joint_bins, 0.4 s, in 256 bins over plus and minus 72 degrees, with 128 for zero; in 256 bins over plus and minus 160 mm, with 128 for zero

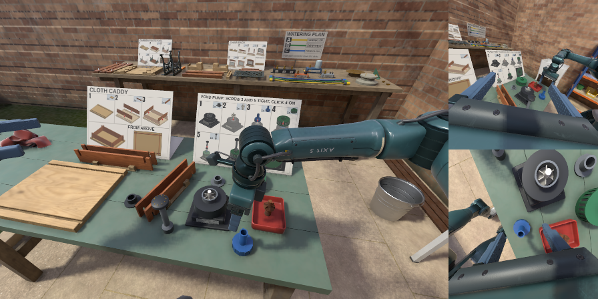R joints 91 40 -97 117 -94 77 13, 400 -104 933, 6 11 -99, 90 -44 0, 77. L joints 35 53 -3 82 -49 82 -60, 504 316 1142, 28 -96 -7, -96 -29 2, 110. Torso joints 397. Base. Camera 115 -16 1341, 80 -15 -59, -19 -98 0

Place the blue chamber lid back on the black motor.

128 126 120 130 126 131 111 178 129 128 128 128 128 128 129 255 126 128 128 128
